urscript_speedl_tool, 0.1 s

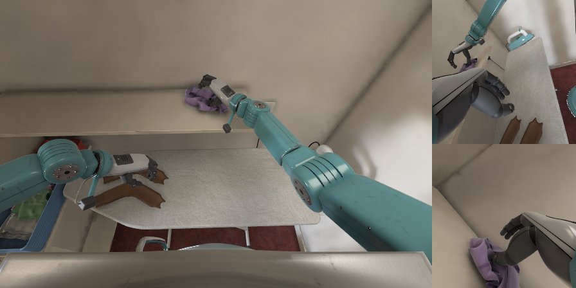R -36 471 564, -52 64 56, -43 -77 48, 47, tips 15 16 125, 21 77 125, 4 78 126. L -211 525 245, 0 100 0, -80 0 -59, 21, tips 15 -29 124, 21 -65 125, 4 -65 125. Base. Head 0 54. Camera 1698, 0 81 58, 100 0 0

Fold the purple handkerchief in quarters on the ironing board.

speedl(in_tool([-0.001, 0.008, -0.007, -0.06, -0.03, 0.11]), a=5) # right
rq_move(131) # right
set_thumb([0.000, 0.000, 0.000]) # right
set_index([0.000, 0.000, 0.000]) # right
set_middle([0.000, 0.000, 0.000]) # right
speedl(in_tool([0.000, 0.000, 0.000, 0.00, 0.00, 0.00]), a=5) # left
rq_move(198) # left
set_thumb([0.000, 0.000, 0.000]) # left
set_index([0.000, 0.000, 0.000]) # left
set_middle([0.000, 0.000, 0.000]) # left
set_base([0.000, 0.000, 0.00])
set_head([0.00, 0.00])
